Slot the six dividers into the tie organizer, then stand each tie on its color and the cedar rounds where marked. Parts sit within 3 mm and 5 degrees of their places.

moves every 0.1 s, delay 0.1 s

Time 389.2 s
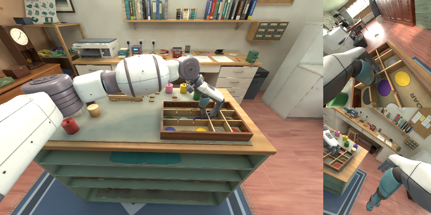C538 R644526299500600500508500600119t521486652i530630654m506630655e670552199 L554596352504600498400504504002t521455653i530433655m506432654e418552326 E504538

Lt500501500m500499500
Li500499500m500499500
L500499500t500503500i500496500m500496500
L500497500t500506500i500492500m500493500
L500490500t500505500m500493500
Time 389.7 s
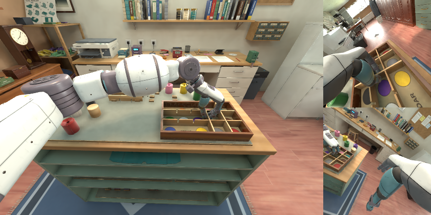C538 R644526299500600500508500600119t521486652i530630654m506630655e670552199 L554596352504600499400504504006t521457653i530431654m506430654e418552326 E504538

L498481501500499500500t500502500e499486501
L489471505500494500500
L478466511500488500500
L464472519500483500500
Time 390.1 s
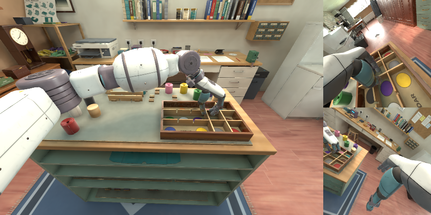C538 R644526299500600500508500600119t521486652i530630654m506630655e670552199 L553589353504600499400504501017t521461653i530424655m506423654e416547325 E504538

L454482524500480500500e459483487
L449491527500479500500e455487484
L448495527500480500500e458490483
L448499527501480500500e460494482
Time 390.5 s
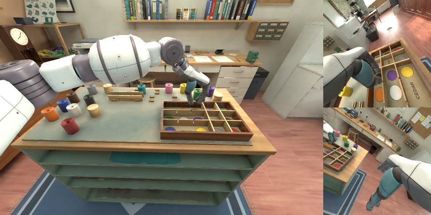C538 R644526299500600500508500600119t521486652i530630654m506630655e670553199 L536580362505600500403504474017t521461653i530424655m506423654e401540321 E504538

L448500527501479500500e462494481
L448501526500479500500e466496482
L449500526500480500500e469495482
L449501527501480501500e471495482
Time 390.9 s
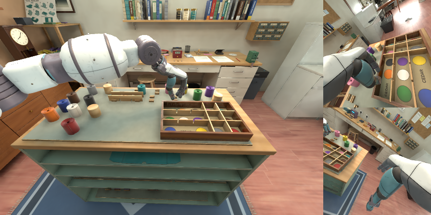C538 R644526299500600500508500600119t521486652i530630654m506630655e670553199 L515580373505600502415505448017t521461653i530424655m506423654e385538313 E504538

L449499527501479501500e473496482
L448500527501479500500e477498484
L448500527501479500500e478499484
L449501527500480501500e482497486
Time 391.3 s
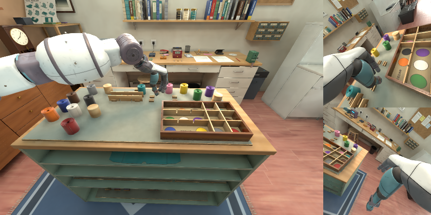C538 R644526299500600500508500600119t521486652i530630654m506630655e670553199 L494580384504600504434506425017t521461653i530424655m506423654e374537306 E504538

L449501526500480501500e484498487
L449500527501479501500e487498489
L449501526501479500500e487500489
L449501527501479500500e491499492
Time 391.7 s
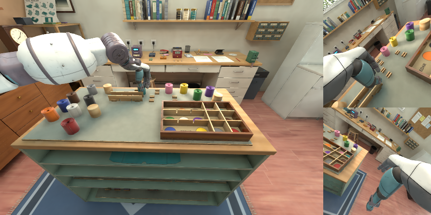C538 R644526299500600500508500600119t521486652i530630654m506630655e670553199 L473581395503600505458506409017t521461653i530424655m506423654e367536301 E504538

L450504526500480501500e492500493
L454506524501482501500e494502495
L461509521501484501500e496503497
L474511514501488501500e498503498
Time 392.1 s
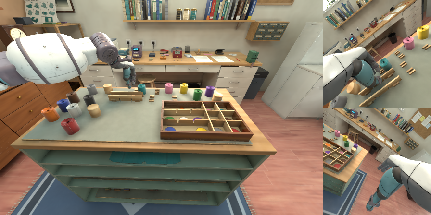C538 R644526299500600500508500600119t521486652i530630654m506630655e670552199 L453581406501600506485506401017t521461653i530424655m506423654e364536297 E504538

L487512508500493501500
L496508503
L499505500
L500500500501500500500
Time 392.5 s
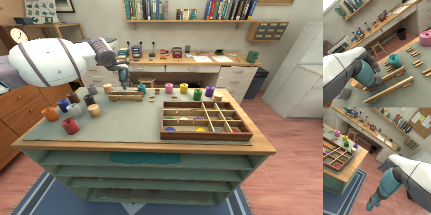C538 R644526300500600500508500600119t521486652i530630654m506630655e670553199 L445586410500600506496506400017t521461653i530424655m506423654e363538297 E504538

hold
hold
hold
L501508500
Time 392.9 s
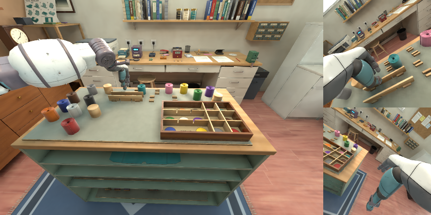C538 R644526299500600500508500600119t521486652i530630654m506630655e670553199 L445586410500600507497507400017t521461653i530424655m506423654e363538297 E504538

L501516500
L501524500
L500524501
L499521500
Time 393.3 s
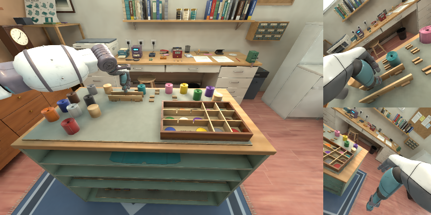C538 R644526299500600500508500600119t521486652i530630654m506630655e670553199 L446593410500600507496507400017t521461653i530424655m506423654e363540297 E504538

L500514500e499503499
L500508499
L500502500
hold
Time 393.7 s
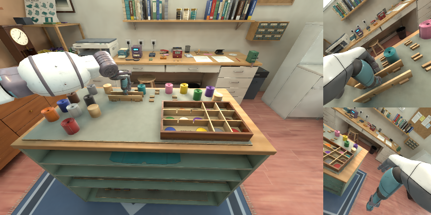C538 R644526299500600500508500600119t521486652i530630654m506630655e670553199 L446598410500600507496507400017t521461653i530424655m506423654e363543297 E504538

hold
Lt500495500i500503500m500503500
Lt500493500i500505500m500505500
Li500505500
Lt500494500i500505500m500505500
Lt500495500i500505500m500505500
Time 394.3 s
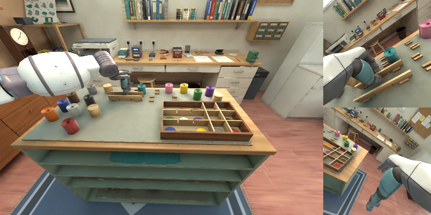C538 R644526299500600500508500600119t521486652i530630654m506630655e670553199 L446598410500600507496507400007t521455654i530428655m506427655e363543297 E504538

Lt500495500i500505500m500505500
L500495500t500497499i500502499m500501499
L500488500t501493497i500503498
L503476498500504500500t501489496i500506497m500502498
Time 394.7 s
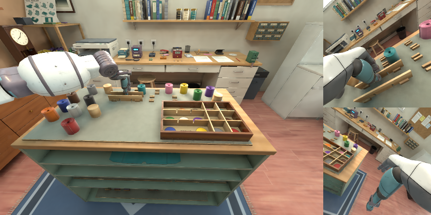C538 R644526299500600500508500600119t521486652i530630654m506630655e670553199 L446597410500600507496507400002t521453654i530431655m506431655e363542297 E504538

L509465494500510500500t501488496i500507497e497486497
L519461489500516500500t501490497m500504499e497485497
L529466482500519499500e499488499
L537477477500520499500e501494501
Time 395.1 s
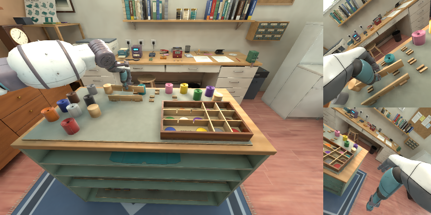C538 R644526299500600500508500600119t521486652i530630654m506630655e670552199 L449585408501600507484507402001t521452653i530431654m506430654e362538296 E504538

L542486474500520500500e504496503
L544493473499521500500e507498506
L544497473499521499500e508499507
L544501473499520499500e507502507
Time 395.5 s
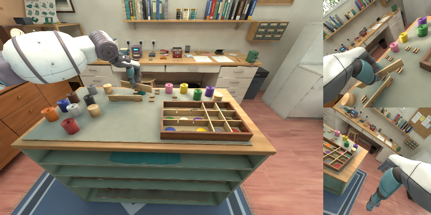C538 R644526300500600500508500600119t521486652i530630654m506630655e670553199 L465578398503600507457507410001t521452653i530431654m506430655e364536297 E504538

L545500473499520499500
L545500472499521499500
L544499472499521499500
L544500472499520499500e518502514
